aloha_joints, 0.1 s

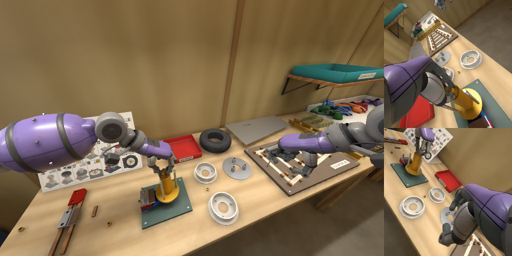R joints 92 84 -63 122 98 -61 -8, 419 -263 1068, 0 0 -100, 71 71 0, 20, tips 17 23 106, 17 71 107, 6 43 74, -10 40 66. L joints 102 56 -84 113 95 -54 -17, 454 108 1003, 0 0 -100, -34 94 -1, 12, tips 16 -35 124, 24 -61 125, 4 -63 125, -10 -42 57. Torso joints 464. Base. Head 1 33. Camera 160 2 1372, 84 2 -54, 2 -100 0
[1.785, 0.982, -1.470, 1.969, 1.651, -0.941, -0.304, 0.13, 0.016, -0.035, 0.124, 0.024, -0.061, 0.125, 0.004, -0.063, 0.125, -0.010, -0.042, 0.057, 1.608, 1.466, -1.097, 2.130, 1.704, -1.058, -0.148, 0.21, 0.017, 0.023, 0.106, 0.017, 0.071, 0.107, 0.006, 0.043, 0.074, -0.010, 0.040, 0.066, 0.464, 0.000, 0.000, 0.000, 0.020, 0.573]

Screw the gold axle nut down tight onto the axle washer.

[1.767, 0.907, -1.433, 1.817, 1.884, -1.084, -0.754, 0.00, 0.017, -0.054, 0.117, 0.022, -0.051, 0.121, 0.005, -0.051, 0.120, -0.011, -0.043, 0.056, 1.606, 1.469, -1.098, 2.131, 1.704, -1.056, -0.149, 0.21, 0.017, 0.023, 0.106, 0.016, 0.071, 0.107, 0.006, 0.043, 0.074, -0.010, 0.040, 0.065, 0.465, 0.000, 0.000, 0.000, 0.022, 0.570]
